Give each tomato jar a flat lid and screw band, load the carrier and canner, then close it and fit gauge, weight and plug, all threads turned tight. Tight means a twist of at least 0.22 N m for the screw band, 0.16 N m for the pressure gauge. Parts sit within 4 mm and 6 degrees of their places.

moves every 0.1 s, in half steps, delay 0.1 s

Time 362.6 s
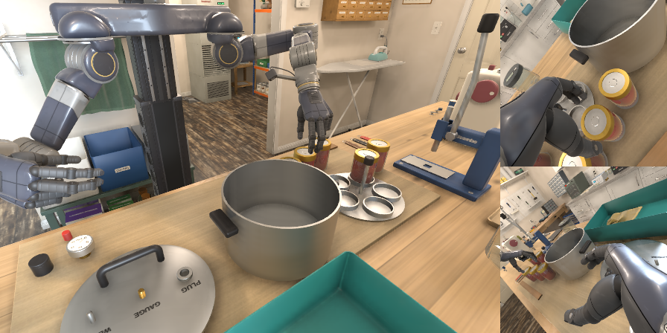C531 R427563352562534571575500434080t515499624i524594625m506595625r490540566l479539560e362584399 L542580418500600500476500597074t515498625i524409626m506409626r490460566l479461560e553521521

hold
L501498502
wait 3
L497516502499500498500
L495530503
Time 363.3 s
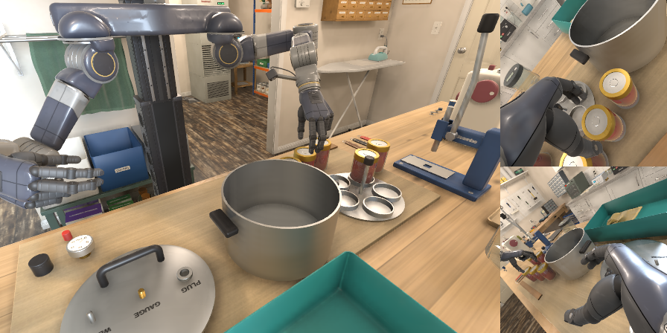C531 R427563352562534571575500434080t515499624i524594625m506595625r490540566l479539560e362584399 L542581418500600500476500597074t515498625i524409626m506409626r490460566l479461560e553522521

L497532502
L499528503t500497500i500503500m500504500
L499522503t500489500i500511500m500512500
L499516503t500489500i500511500e501504494
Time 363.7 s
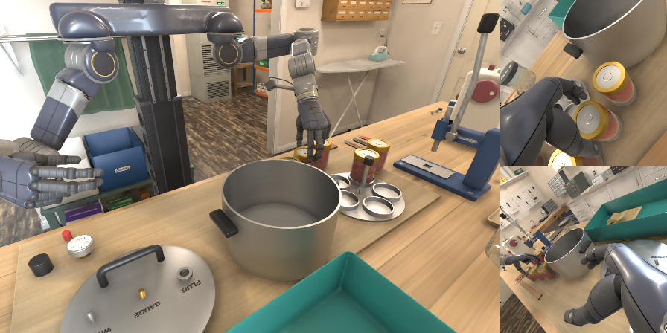C531 R427563352562534571575500434080t515499624i524594625m506595625r490540566l479539560e362584399 L542588418500600500476500597066t515495625i524413626m506414626r490460566l479461560e554526520

L498508501t500489500i500511500m500512500
Lt500498500i499500500m500502499
Lt500490500i499503500m500504499r500499498l500500498
Lt501481498i499506499m500507497r500500497
Lt502479498i500509499m500509498r500500497l501500497
